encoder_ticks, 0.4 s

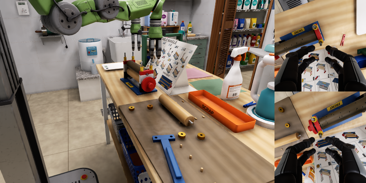R joints -21 29 62 7 42 -122 -6, 602 5 215, 0 0 -100, 35 94 0, 27, tips 18 -22 147, 18 22 146, -18 22 146, -18 -22 146. L joints 6 14 72 19 132 132 15, 594 255 215, 0 0 -100, 35 94 -1, 28, tips 19 22 147, 18 -22 146, -18 -22 147, -18 22 147. Torso joints 839. Base. Camera 140 -877 443, 34 85 -40, 92 -38 -1
1805,2380,2755,2133,2528,658,1979,27,18,-22,147,18,22,146,-18,22,146,-18,-22,146,2121,2205,2869,2261,3546,3553,2215,28,19,22,147,18,-22,146,-18,-22,147,-18,22,147,839,0,0,2048

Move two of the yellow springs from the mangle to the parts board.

1803,2364,2709,2177,2506,687,1970,27,18,-22,146,18,22,146,-18,22,146,-18,-22,146,2124,2185,2854,2260,3584,3494,2250,28,19,22,147,18,-22,146,-18,-22,147,-18,22,147,838,0,0,2048
